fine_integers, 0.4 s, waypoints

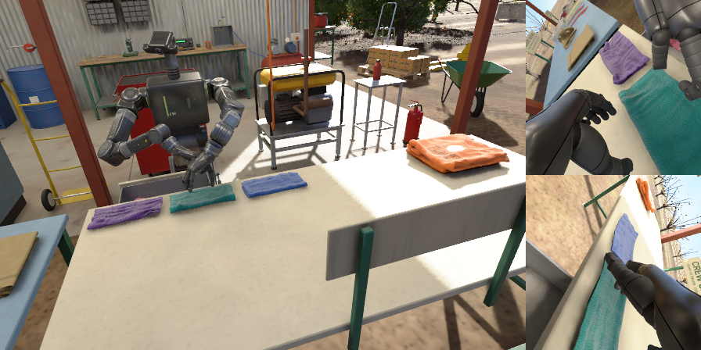R 524 5 879, 40 -1 -91, 9 100 3, 0, tips 64 96 80, 23 81 105, 5 84 111, -13 79 105, -24 37 55. L 665 27 902, 14 -2 -99, 1 100 -2, 69, tips 15 -5 124, 21 -89 126, 4 -89 125, -13 -89 122, -27 -88 109. Base. Camera 1762 16 1516, -85 20 -48, 26 96 -6
52435,478,87885,1311,27217,156,0,6408,9619,7982,2340,8095,10533,487,8395,11125,-1283,7872,10546,-2372,3742,5475,66519,2743,90189,97,30019,-289,6905,1499,-457,12404,2107,-8859,12553,401,-8864,12528,-1282,-8905,12187,-2667,-8843,10937,0,0,0

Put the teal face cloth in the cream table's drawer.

55554,1424,88544,160,28642,187,0,6415,9614,7984,2377,8151,10507,492,8322,11163,-1284,7871,10541,-2361,3728,5494,66557,2772,90182,99,30011,-289,6926,1514,-447,12397,2103,-8878,12552,405,-8861,12527,-1279,-8925,12187,-2713,-9063,10859,5,1,-1
